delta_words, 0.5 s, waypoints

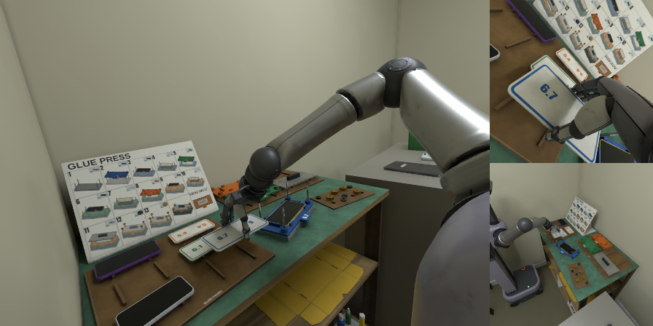R -52 287 491, -6 100 -6, -66 1 75, 73, tips 13 -2 105, 18 83 105, 3 84 105, -10 83 102. Base. Camera 366, -2 24 97, 100 10 0

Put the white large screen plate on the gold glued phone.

R right 80 up 43 away 89 ccw 7 close 15t499512501i500494501m500498500r500498500 B500500500
